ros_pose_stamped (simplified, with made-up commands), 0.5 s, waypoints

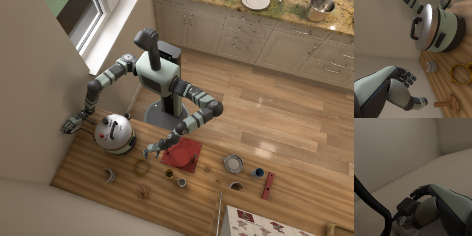R 649 -372 153, 94 -21 -28, 31 10 95, 52, tips 14 7 104, 20 72 105, 5 71 105, -8 34 52. L 547 249 284, 53 6 -85, -36 92 -16, 44, tips 13 -10 104, 18 -67 105, 3 -67 105, -10 -68 102. Base. Camera 709 510 1527, -33 -18 -93, -47 88 0
right_pose: {position: {x: 0.6491, y: -0.3724, z: 0.1526}, orientation: {x: 0.584, y: 0.548, z: 0.334, w: 0.498}}
right_gripper: {position: 0.0519}
right_thumb: {thumb_x: 0.0138, thumb_y: 0.0068, thumb_z: 0.1043}
right_index: {index_x: 0.0200, index_y: 0.0717, index_z: 0.1054}
right_middle: {middle_x: 0.0055, middle_y: 0.0711, middle_z: 0.1054}
right_ring: {ring_x: -0.0083, ring_y: 0.0342, ring_z: 0.0523}
left_pose: {position: {x: 0.5471, y: 0.2488, z: 0.2842}, orientation: {x: -0.199, y: 0.940, z: -0.029, w: 0.277}}
left_gripper: {position: 0.0441}
left_thumb: {thumb_x: 0.0127, thumb_y: -0.0105, thumb_z: 0.1044}
left_index: {index_x: 0.0181, index_y: -0.0671, index_z: 0.1048}
left_middle: {middle_x: 0.0034, middle_y: -0.0673, middle_z: 0.1049}
left_ring: {ring_x: -0.0104, ring_y: -0.0676, ring_z: 0.1021}
base: {forward: 0.0000, left: 0.0000, turn_left: 0.000}

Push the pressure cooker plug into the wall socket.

right_pose: {position: {x: 0.6430, y: -0.3477, z: 0.1475}, orientation: {x: 0.588, y: 0.553, z: 0.274, w: 0.523}}
right_gripper: {position: 0.0504}
right_thumb: {thumb_x: 0.0136, thumb_y: 0.0073, thumb_z: 0.1044}
right_index: {index_x: 0.0201, index_y: 0.0713, index_z: 0.1054}
right_middle: {middle_x: 0.0055, middle_y: 0.0719, middle_z: 0.1054}
right_ring: {ring_x: -0.0083, ring_y: 0.0336, ring_z: 0.0556}
left_pose: {position: {x: 0.5470, y: 0.2492, z: 0.2842}, orientation: {x: -0.199, y: 0.940, z: -0.028, w: 0.277}}
left_gripper: {position: 0.0439}
left_thumb: {thumb_x: 0.0129, thumb_y: -0.0108, thumb_z: 0.1044}
left_index: {index_x: 0.0181, index_y: -0.0672, index_z: 0.1048}
left_middle: {middle_x: 0.0035, middle_y: -0.0674, middle_z: 0.1049}
left_ring: {ring_x: -0.0104, ring_y: -0.0678, ring_z: 0.1021}
base: {forward: 0.0001, left: -0.0002, turn_left: 0.000}
